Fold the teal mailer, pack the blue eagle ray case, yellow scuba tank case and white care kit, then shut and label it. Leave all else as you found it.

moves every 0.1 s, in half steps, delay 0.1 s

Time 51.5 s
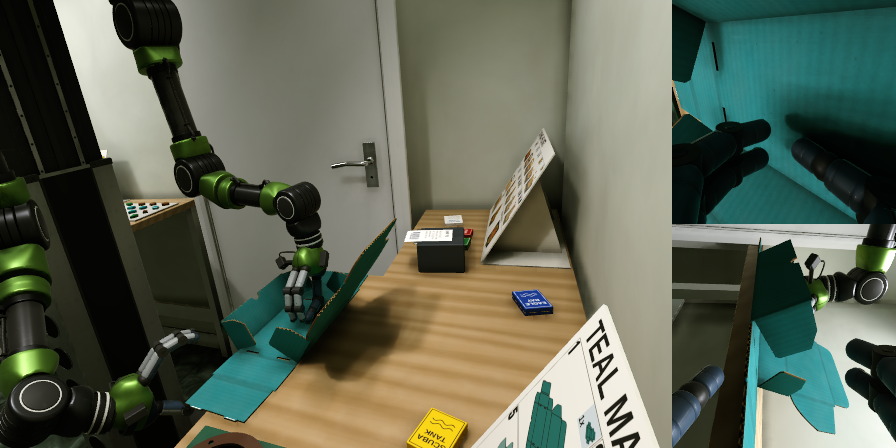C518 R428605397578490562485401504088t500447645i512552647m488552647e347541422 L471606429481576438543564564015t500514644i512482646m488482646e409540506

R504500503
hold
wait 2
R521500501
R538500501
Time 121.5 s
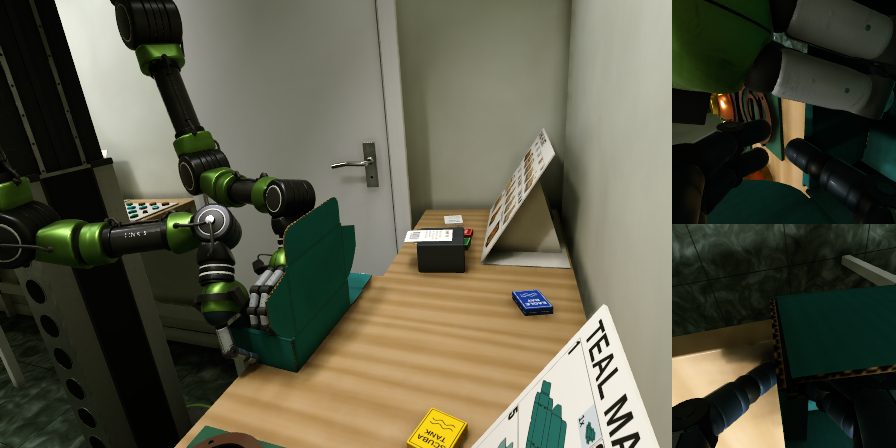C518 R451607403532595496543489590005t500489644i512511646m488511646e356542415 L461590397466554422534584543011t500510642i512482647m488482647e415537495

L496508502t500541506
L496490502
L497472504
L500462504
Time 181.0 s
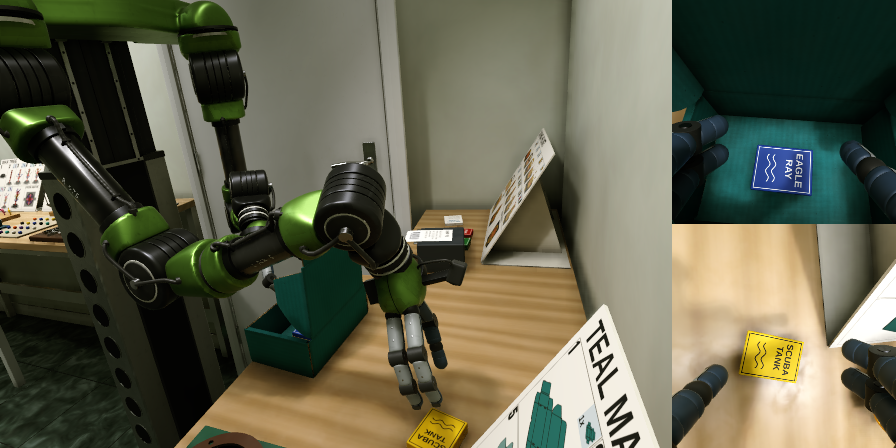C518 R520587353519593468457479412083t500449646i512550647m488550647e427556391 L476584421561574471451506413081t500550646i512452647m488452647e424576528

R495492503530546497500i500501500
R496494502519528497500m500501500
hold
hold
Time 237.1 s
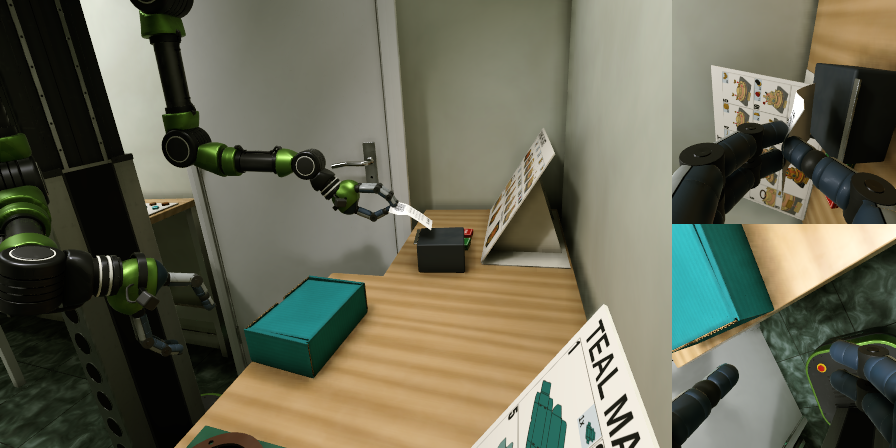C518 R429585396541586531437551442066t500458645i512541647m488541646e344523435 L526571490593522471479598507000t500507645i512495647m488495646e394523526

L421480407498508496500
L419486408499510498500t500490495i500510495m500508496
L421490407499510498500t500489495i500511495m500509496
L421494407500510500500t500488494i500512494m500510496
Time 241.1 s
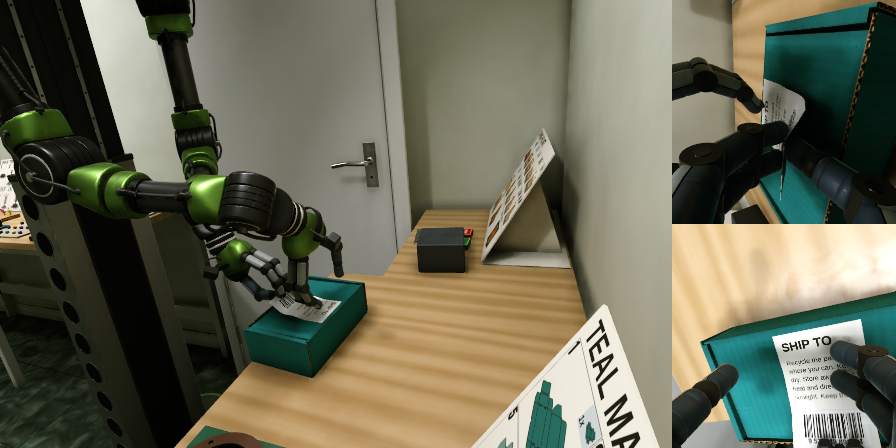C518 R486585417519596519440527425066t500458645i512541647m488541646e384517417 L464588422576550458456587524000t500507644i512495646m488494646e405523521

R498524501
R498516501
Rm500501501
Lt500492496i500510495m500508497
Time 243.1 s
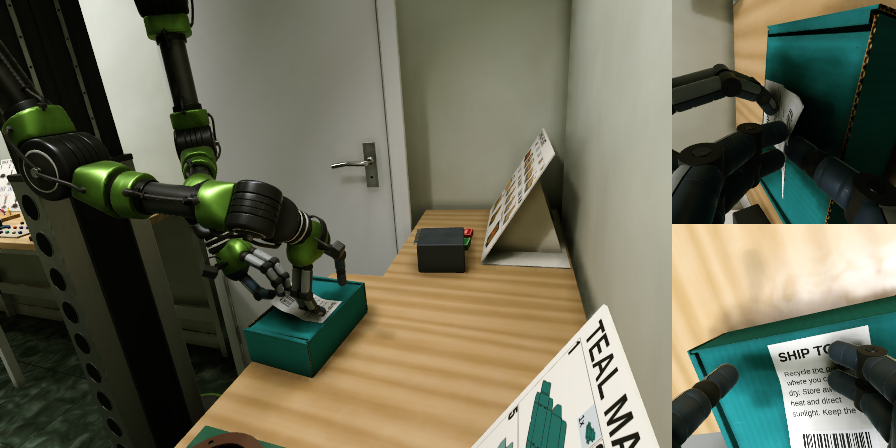C518 R487589417518597516439524424064t500458645i512540646m488539646e386516417 L463587422576549458457587524000t500510646i512494646m488494647e405523521

L498488501t500504499i500493500m500493500
Rm500510502 L495490504t500515499i500484500m500485500
L492494506t500515498m500486500
Ri500508502m500511502 L485496510t500512498
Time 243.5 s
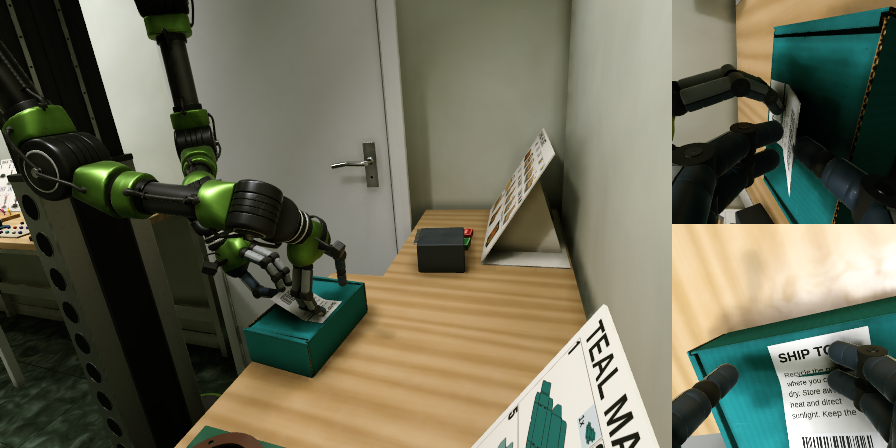C518 R487589417518597516439524424064t500458645i512540646m488539646e386516417 L464585422576549458457587524020t500522646i512485646m488485646e405523521

L478500513t500506498
Rm500512502 L469500518t500502498
L462500523t500499498
Ri500509502m500512502 L462496523t500495500
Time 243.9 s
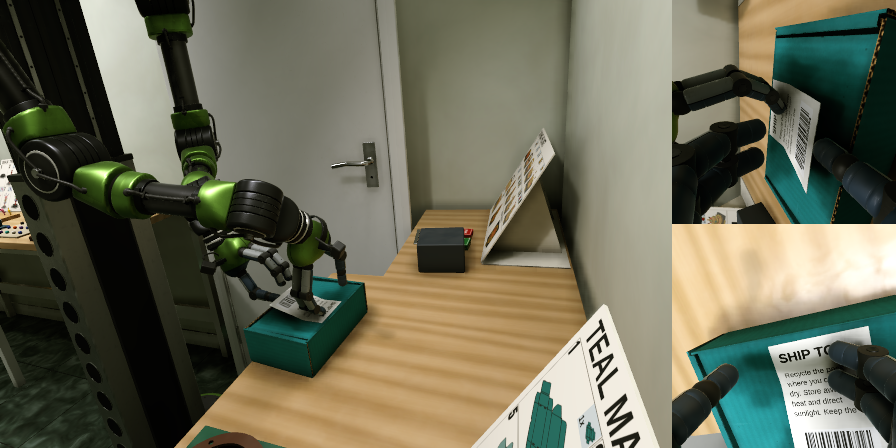C518 R487589417518597515439523424064t500458645i512540646m488539646e386516417 L461585423576549458457587524034t500530644i512479646m488479646e404523525

Rm500513502 L472500516t500494501
Ri500509502 L476502514
R492534502m500513502 L477500511t500497501i500500501
L484500508
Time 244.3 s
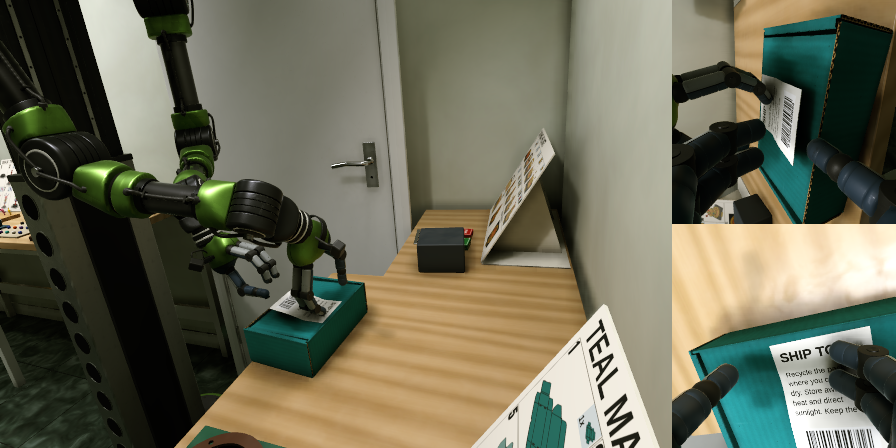C518 R487589417519597516439524424065t500458645i512541646m488540646e386515417 L456584426576549458457587524029t500525645i512478646m488478646e403523528

Ri500509502
Rm500514502 L500502500
hold
hold
Ri500510502
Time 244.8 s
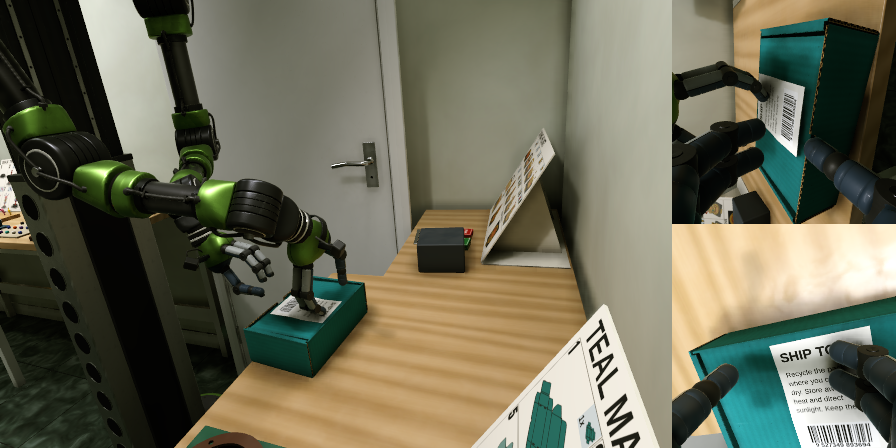C518 R487589417518597515439523424065t500458645i512541647m488540647e387515417 L453584428576549458457587524028t500523646i512478647m488478646e403523529

hold
Rm500515502 L505502496
L505504493
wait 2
Ri500510501m500515501
hold
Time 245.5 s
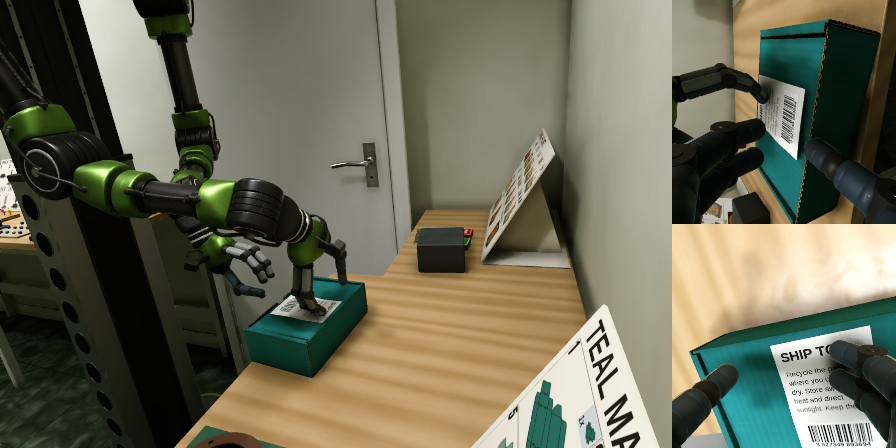C518 R487589417518597515439523424066t500458645i512541647m488540647e387515417 L453585427576549458457587524028t500523646i512478647m488478646e403523528

Rm500516501
L519494502504500507500t500499500i500502500
L553480512512500521500t500494498i500505498m500504499
L587474504519498533500t500495500i500506500m500504500
L607484477523498542500t500496500m500504500
L604502449522500540500t500497501m500503501
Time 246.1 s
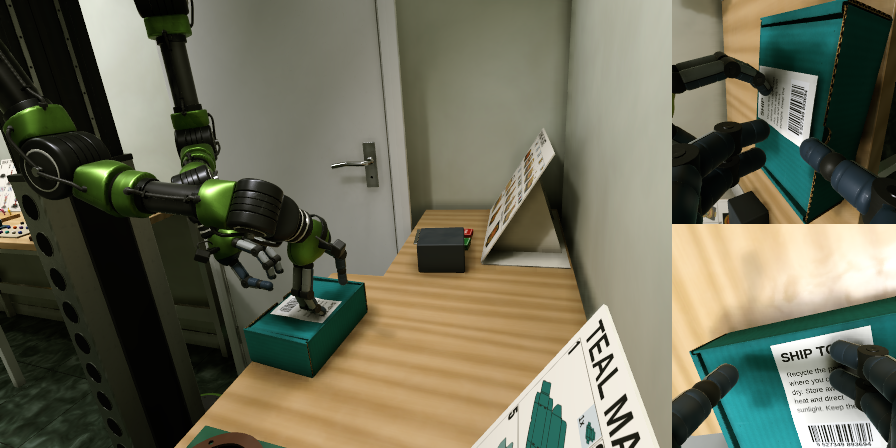C518 R487589417518597515439523424066t500458645i512541647m488541647e387515417 L462582429569561462446579529020t500519645i512483646m488481646e405523522

L586518435519502533500t500499500i500501500m500501500
L560530446513502522500t500494498i500505498m500504499
L534540465t500499500i500502500m500501500
Ri500510500 L515538486t500496499i500504499m500503499
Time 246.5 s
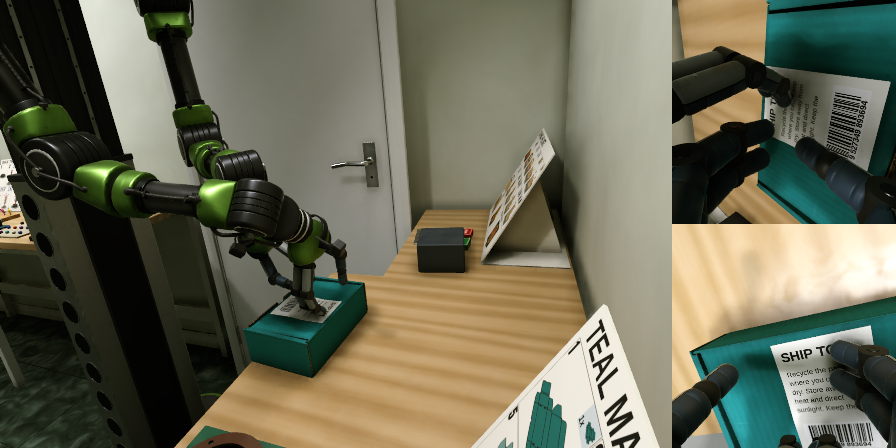C518 R487589417518597515439523424066t500458645i512541647m488541647e386515417 L475584420557576468434565537015t500516645i512485646m488484646e413521506

R491534500m500516500 L505526496501500502500t500502501i500498501m500500501
R491532500
Ri500510501m500517501 L502504499
R491532500 Li500499500
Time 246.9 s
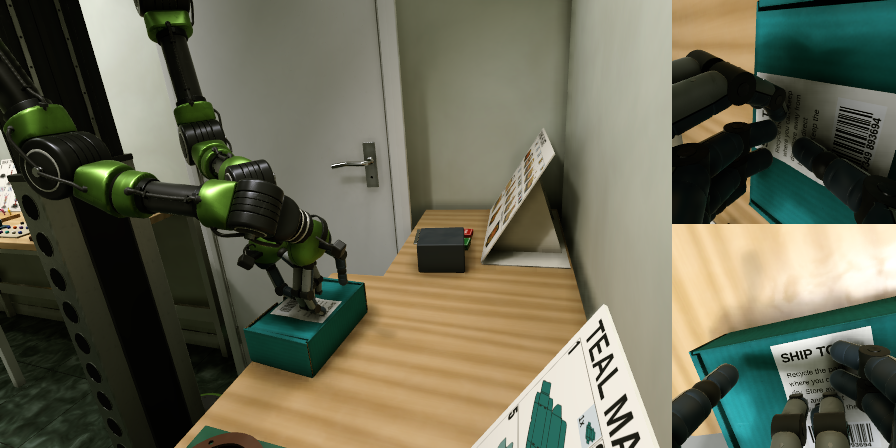C518 R487589417518597516439523424066t500458645i512541646m488541646e387515417 L477589418555577469433564538013t500515645i512486647m488485647e416520502

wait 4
L502504499
Ri500509502 Lt500502501
hold
hold
hold
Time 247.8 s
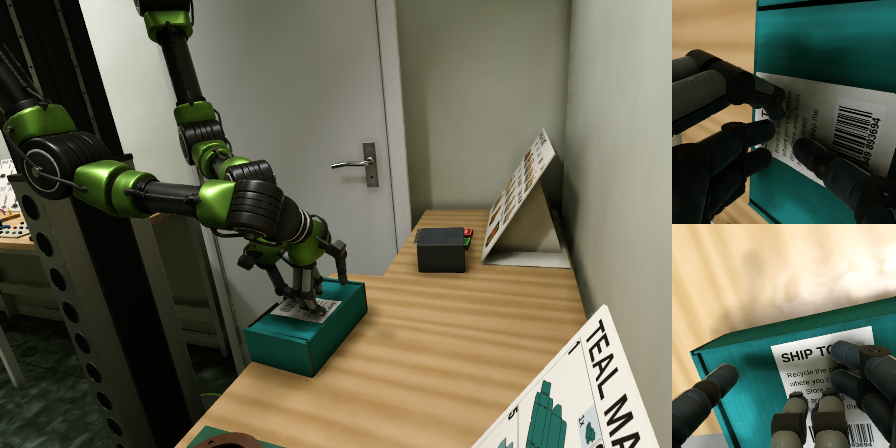C518 R487589417518597516439524424066t500458645i512541646m488541646e387515417 L477589418555577469433563538013t500515645i512485647m488485647e416520503

L502504499t500503501
L496506502
L487506506
L479506512
L474506515t500505502
L472506516t500506502
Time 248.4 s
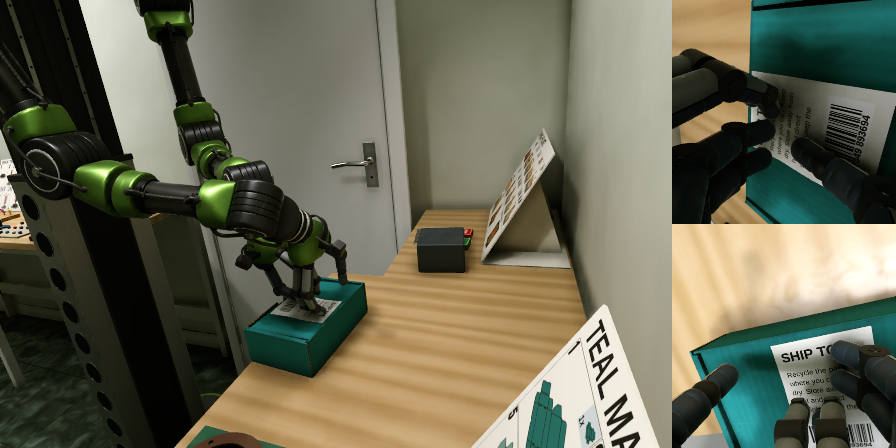C518 R487589417518597516439524424066t500458645i512541646m488541646e386515417 L475589419555577469433564538012t500514645i512485647m488485647e415521504

Rm500517502 L470506517t500507502
Ri500508502 L472506516
L472506516t500508502
L477506511t500507502
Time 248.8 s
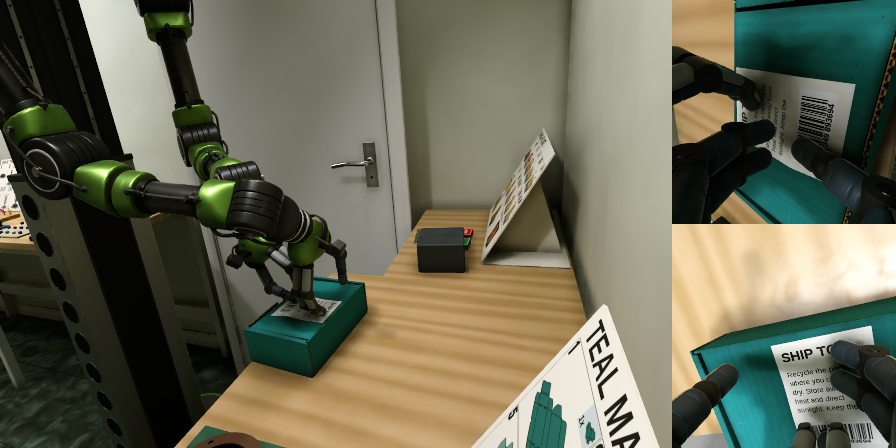C518 R487589417518597516439524424066t500458645i512541647m488541647e387515417 L470589422555577469433564538013t500514645i512485647m488485647e412522508

L486506507t500507502
hold
hold
Rm500518501 Lt500506502
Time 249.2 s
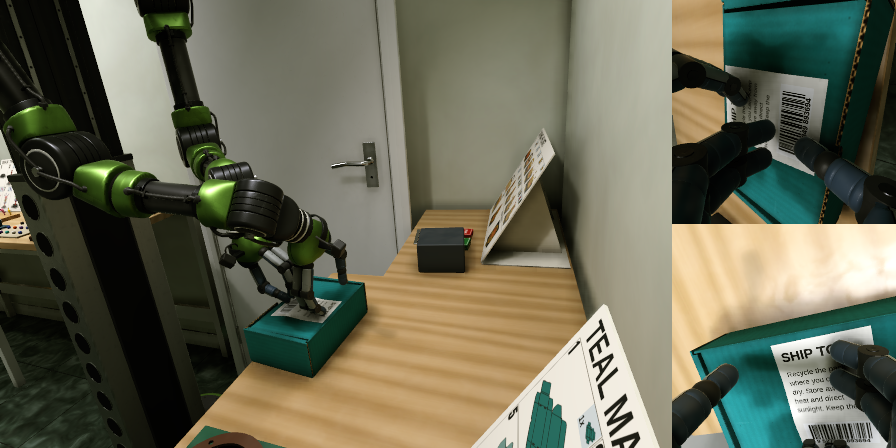C518 R487589417518597516439524424066t500458645i512541647m488541647e387515417 L467590424555577469433564538014t500516645i512485647m488485647e410522511

hold
Ri500508501 L507502496
Rm500518500 L518494491501500502500
L531490482502500504500
L547492473
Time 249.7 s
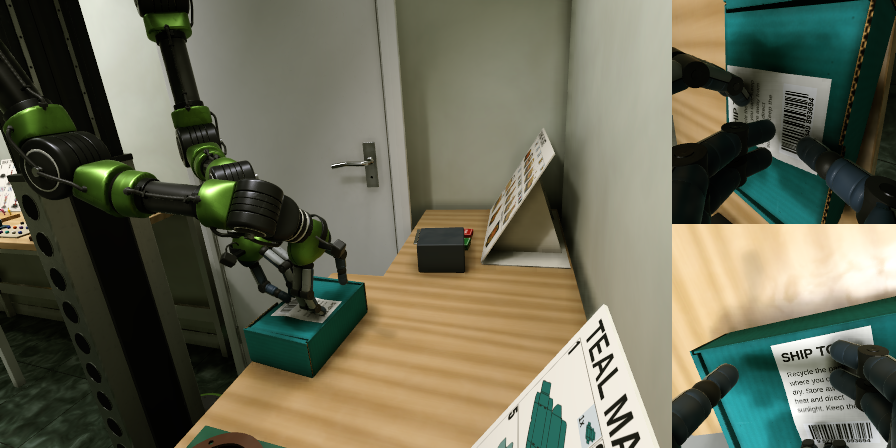C518 R487589417518597516439524424066t500458645i512541647m488541647e387515417 L468589424555578469432563538017t500519646i512485647m488485647e410522510

L550500471t500502501
L543510474t500501500
L530516483t500500501
Lt500501500
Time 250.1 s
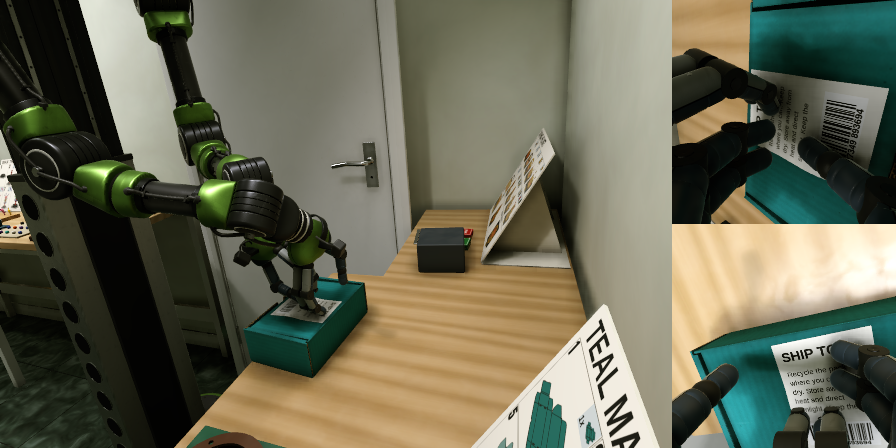C518 R487589417518597516439524424066t500458645i512542647m488541647e387515417 L475588420554578469432562538016t500518646i512485647m488485647e415521504

Lt500502501
hold
L504508498
Ri500507500
L504508498
Lt500505502
Ri500507501 L504510498t500506502
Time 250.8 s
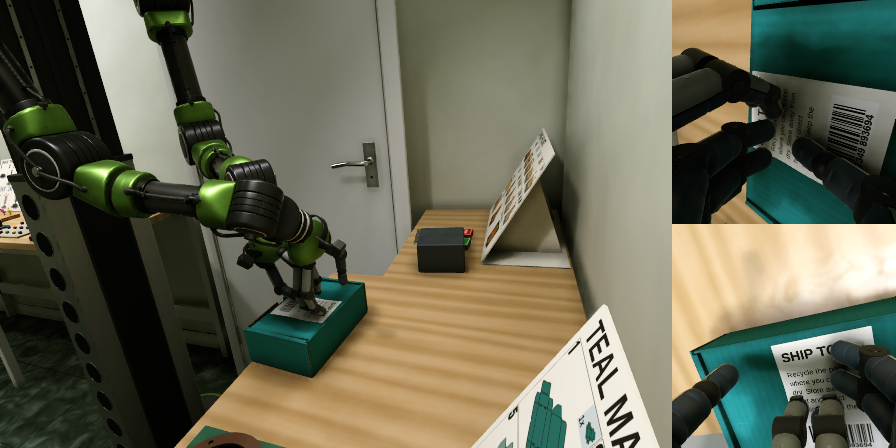C518 R487589417518597516439524424066t500458645i512542646m488541646e387515417 L476589419554578469432562538012t500514645i512485647m488485647e416520503

hold
R491534500 L500512500
L495512504t500507502
L490510507
L487510509502500499500t500509502
L483510511
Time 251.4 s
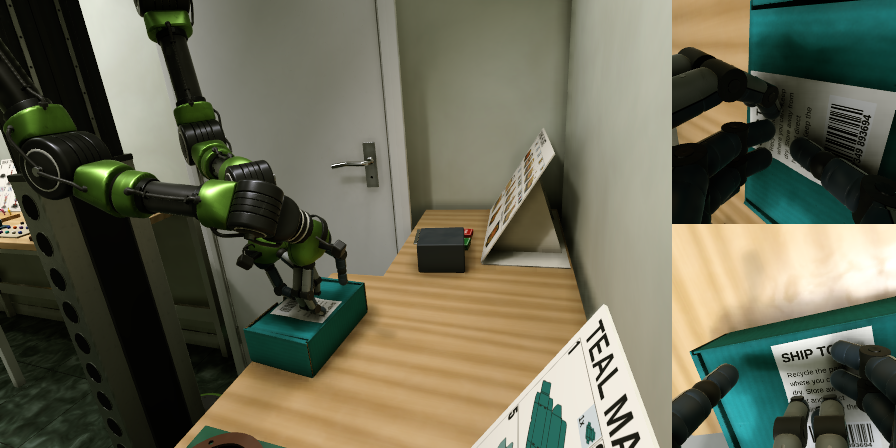C518 R487589417518597516439524424066t500458645i512542646m488541646e387515417 L475590419554578469432563538011t500513645i512485647m488485647e415520503

Ri500506502 L483510511t500511503
L481512511t500512503
Rm500518501 L481512511t500513504
L483512511t500513504
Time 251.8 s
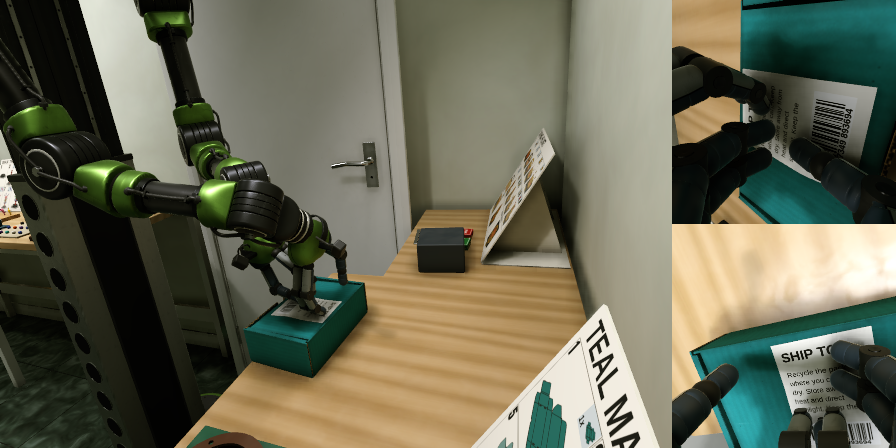C518 R487589417518597516439524424066t500458645i512541646m488541646e387515417 L473590421555578469432563538011t500513644i512485647m488485647e414521505

L483510511t500514504
L483512511t500515504
L483512511t500515504
L487512509t500515504
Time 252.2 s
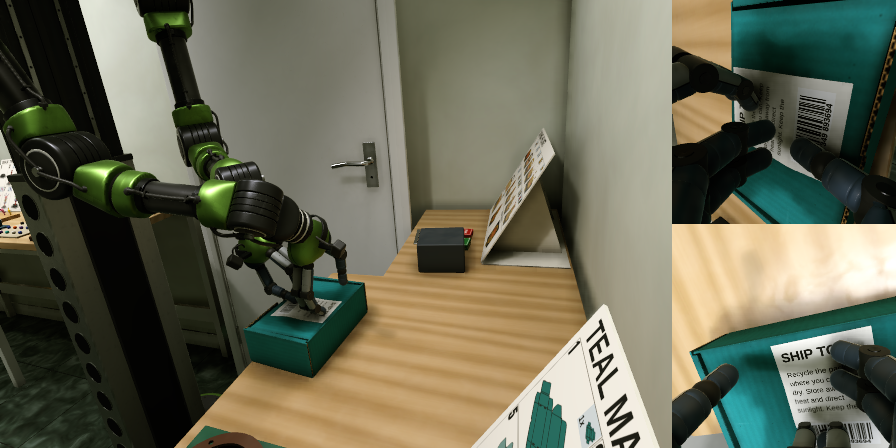C518 R487589417518597515439524424066t500458645i512541646m488541646e387515417 L470590422555578469432563538012t500513644i512485647m488485647e412522508

Lt500516504
L495510504t500516504
Lt500516504
Lt500517504
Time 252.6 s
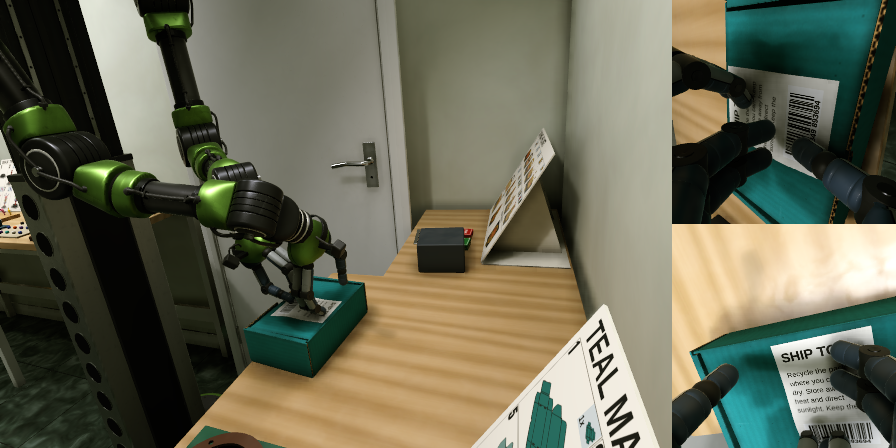C518 R487589417518597515439524424066t500458645i512541646m488541646e387515417 L468590423555578469432563538013t500514645i512485647m488485647e411522509

Ri500506502m500519501
L498504501
L498490501t500517504
R492522502 L503476514t500516504
R495494503505498497500 L510464544
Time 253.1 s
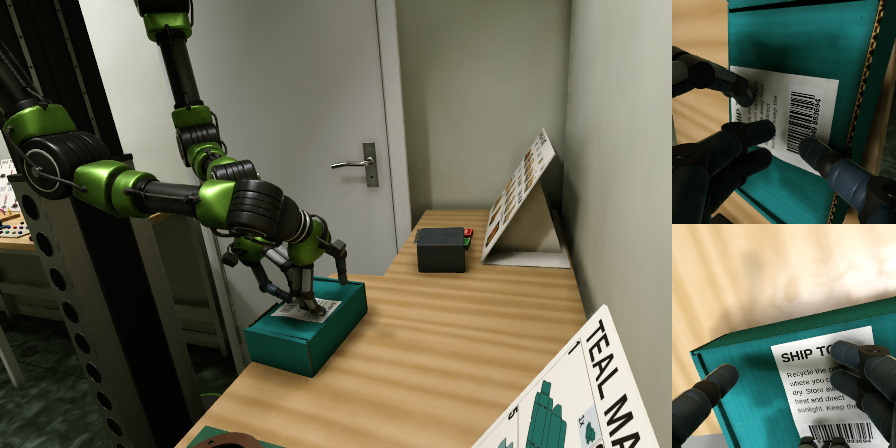C518 R487589417518597515439524424066t500458645i512541647m488541646e387515417 L468588424555578469432563538020t500522647i512485647m488485647e411522509

R488476508 L519456571t500505502
R471474519506498495500 L520450586t500492499
R456478528506500495500i500497499m500505499 L518448591t500487497
R442486535506500495500i500495498m500489500 L515448595t500488497
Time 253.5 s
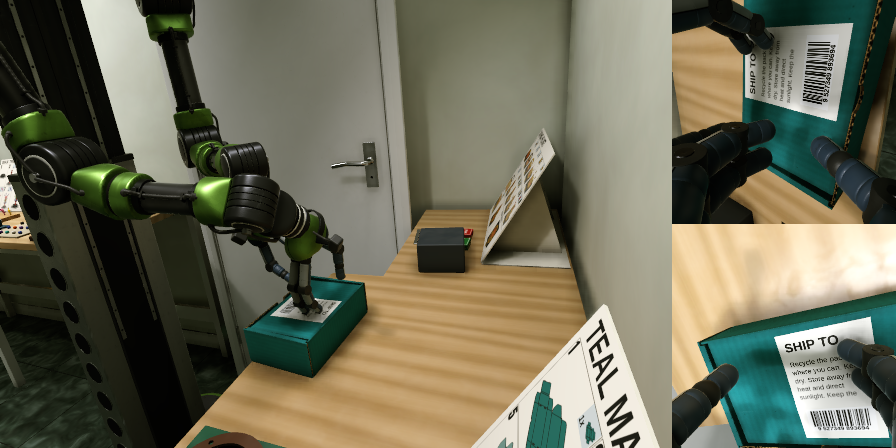C518 R484586419519596518440526425077t500458645i512546648m488558647e380518419 L472580437554578469432562539022t500523648i512485647m488485647e406523520

R449498532m500485499 L517448594t500493498
R466514521i500498499m500486499 L521450592
R485526510 L520460577
R496532502 L512476547
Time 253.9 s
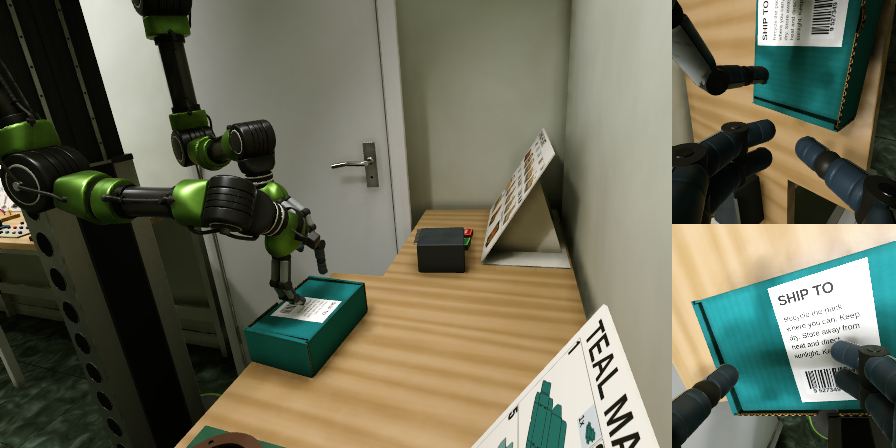C518 R477587424521596520440528425067t500458645i512541646m488542646e373520421 L475571453554578469432562538015t500517646i512485647m488485647e400523527

R500526500
R497516499 L500498504
R496510500
Ri500501501m500501501
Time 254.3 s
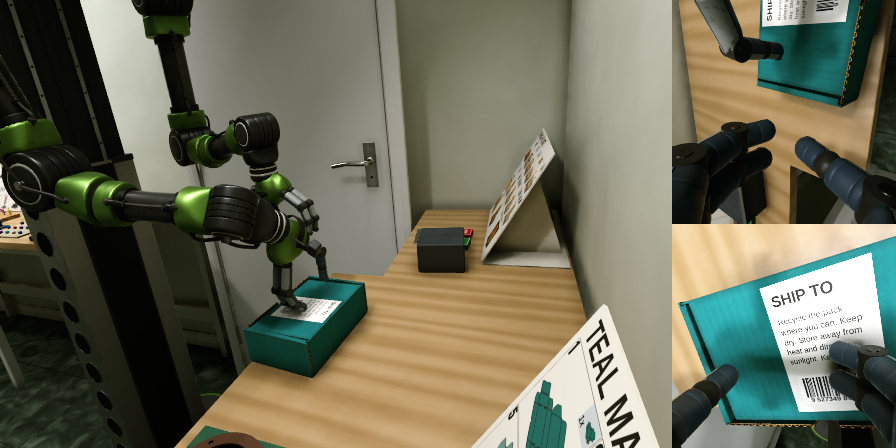C518 R477589423521596519440528425065t500458645i512540646m488540646e374520421 L476570455554578470432562539015t500517646i512485647m488485647e399523528

hold
Ri500502501m500502501
Ri500503501m500503501
hold
Rm500504501 L498498501
Ri500504501
hold
Rm500504501
Ri500504501
Rm500505501
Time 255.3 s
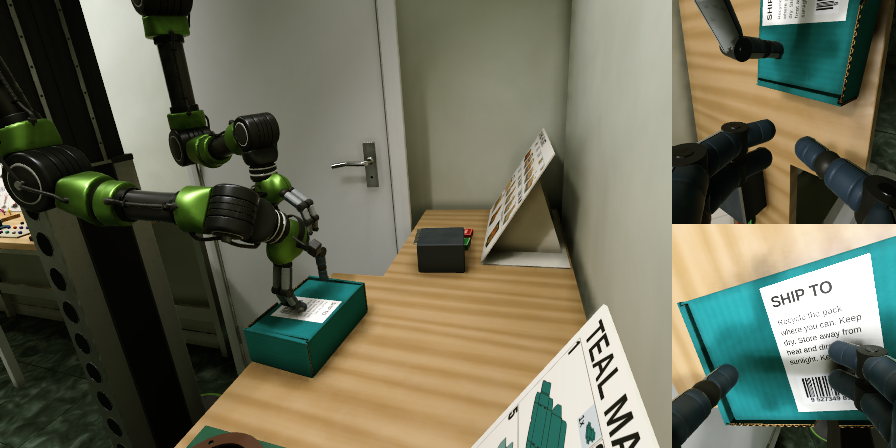C518 R477589423520596519440528425065t500458645i512540646m488540646e374520421 L476570455555578470432562538015t500517646i512485647m488485647e399523528

R496510502
R496514502i500505501
R496520502
R496526502
R496528502m500506501
R496528502m500506502
R496528502i500506502m500507502
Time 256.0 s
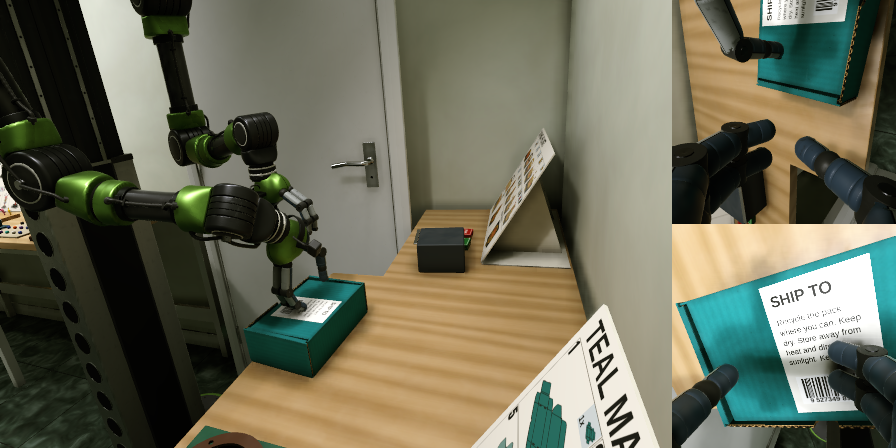C518 R477589423520596518440527425064t500458645i512539646m488539646e375520421 L475570455555578470432563538015t500517646i512485647m488485647e399523528

Ri500507502
Rm500508502
R496528502505498497500i500508502m500509502
Ri500509502
hold
R496524502m500510502 Lt500502500i500497500m500498500
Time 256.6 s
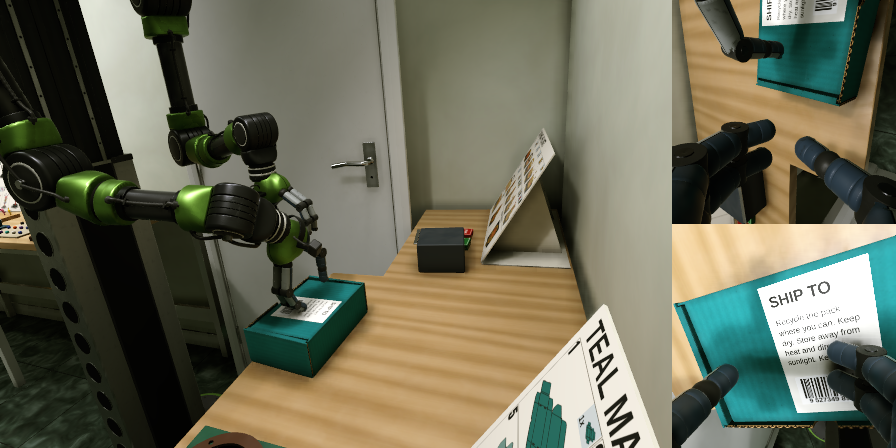C518 R477589423520596518440526425064t500458645i512539646m488539646e375520421 L475570455555578470432563538015t500517646i512485647m488485647e399523528

R496494502i500510502 Lt500503500i500496500m500497500
R496456500m500511502 Li500497500m500498500
R488426484i500510501m500511502 Lt500505500i500494500m500494500
R477406462i500501500m500501500 Lt500502500i500498500m500498500
R460412442i500495499m500494499 Lt500507500i500493500m500492500
